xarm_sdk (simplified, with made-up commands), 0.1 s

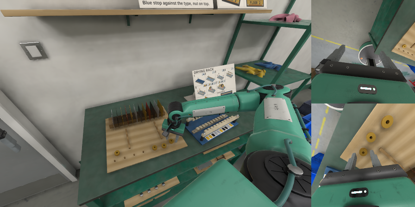R 427 -340 45, 0 0 -100, 80 60 0, 43. L 553 288 264, 0 0 -100, 0 -100 0, 110. Base. Head -32 38. Camera 127 -46 623, 67 -41 -62, -53 -85 0
right.set_servo_cartesian([427.2, -340.3, 44.9, -179.8, 0.0, 127.0])
right.set_gripper_position(330)
left.set_servo_cartesian([552.7, 288.0, 263.6, 180.0, 0.1, 0.0])
left.set_gripper_position(850)
base.move(0.0, 0.0, 0.0)
head.move(-31.8, 38.2)

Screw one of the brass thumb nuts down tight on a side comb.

right.set_servo_cartesian([428.2, -340.4, 27.7, -179.9, 0.0, 127.0])
left.set_servo_cartesian([553.0, 287.8, 263.5, 180.0, 0.1, 0.0])
